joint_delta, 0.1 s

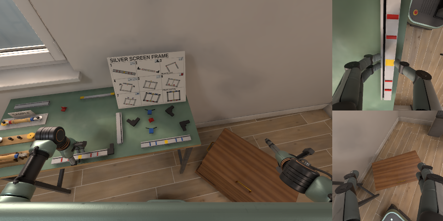R joints -47 60 126 -7 -64 -162, 336 -485 153, 50 -46 -73, -77 -63 -13, 126, tips 0 -75 146, 12 74 147, -12 74 147. L joints -7 33 88 33 -81 9, 373 431 22, 0 -1 -100, -99 -17 0, 26, tips 0 22 145, 12 -21 146, -12 -21 147. Torso joints 871. Base. Head 0 56. Camera 122 -1 801, 56 0 -83, 0 -100 0

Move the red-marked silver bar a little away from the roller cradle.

R499501500500501501500t500500500i500500500m500500500 L503495489496507494485t500484495i500511496m500513496 B500500500
